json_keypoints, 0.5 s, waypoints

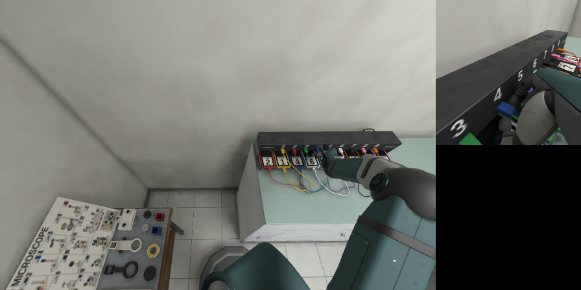R 652 376 66, 12 63 -76, 98 -20 0, 11, tips 15 28 106, 17 65 108, 7 44 63. Base. Head 60 55. Camera -23 236 784, 29 50 -82, 87 -50 0
{"arm": {"points": [637.3, 299.5, 157.9, 636.9, 378.7, 66.3, 667.6, 372.5, 66.2], "thumb": [15.4, 28.3, 106.3], "index": [17.5, 64.7, 107.9], "middle": [6.5, 44.5, 62.9]}, "base": [0.0, 0.0, 0.000], "head": [1.046, 0.959]}

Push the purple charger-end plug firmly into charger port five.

{"arm": {"points": [632.0, 292.2, 167.7, 630.7, 371.7, 76.1, 664.6, 364.6, 76.0], "thumb": [16.3, 26.0, 106.2], "index": [17.4, 67.9, 107.2], "middle": [6.5, 43.1, 73.5]}, "base": [-0.1, 0.0, -0.001]}
